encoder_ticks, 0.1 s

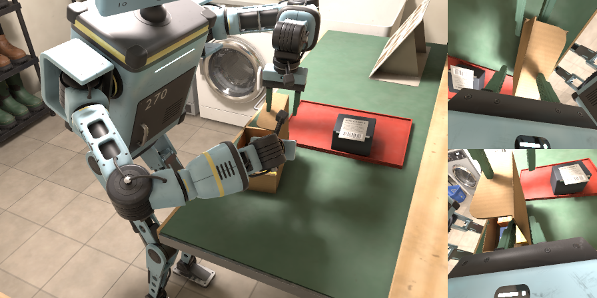R joints 91 29 -72 90 121 -63 -64, 470 20 978, -30 81 -51, 94 35 1, 29. L joints 120 29 -83 105 101 -98 6, 443 92 1048, -5 -2 -100, -95 -32 5, 61. Torso joints 434. Base. Camera 906 -826 1662, -48 65 -59, 83 56 -5
3083,2379,1230,3072,3426,1331,1321,29,3417,2374,1100,3244,3202,937,2118,61,434,0,0,2048

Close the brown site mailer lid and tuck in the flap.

3085,2407,1238,3072,3427,1304,1312,52,3399,2376,1096,3248,3200,947,2119,61,434,0,0,2048
